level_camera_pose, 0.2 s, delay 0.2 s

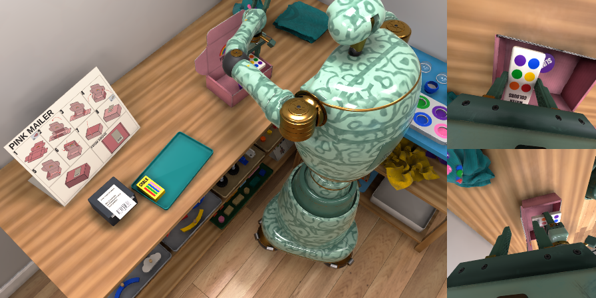R 147 1094 1397, -23 95 -21, 69 1 -73, 45. L 118 1234 1245, 0 100 0, -73 0 -69, 55. Base. Camera 1341, 0 84 54, 100 0 0
R537774599477595479569501427045 L530809561500600500427500431055 B500500500

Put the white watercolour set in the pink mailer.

L527820564500600500427500431053
